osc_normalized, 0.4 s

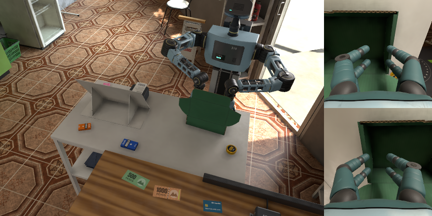R 473 -73 945, 0 -1 -100, -4 100 -1, 35, tips 18 -26 131, 19 26 131, -19 26 131, -19 -26 131. L 469 106 946, 0 0 -100, -4 100 0, 36, tips 19 26 131, 19 -26 131, -19 -26 131, -19 26 131. Base. Camera 1630 185 2022, -67 -28 -68, -41 91 2

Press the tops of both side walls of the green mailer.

[-0.003, -0.001, 0.009, 0.000, 0.000, 0.000, 0.26, 0.000, 0.000, 0.000, 0.000, 0.000, 0.000, 0.000, 0.000, 0.000, 0.000, -0.008, 0.002, -0.003, 0.001, -0.045, 0.000, 0.000, 0.000, 0.36, 0.000, 0.000, 0.000, 0.000, 0.000, 0.000, 0.000, 0.000, 0.000, 0.000, 0.000, 0.000, 0.000, 0.000, 0.000]
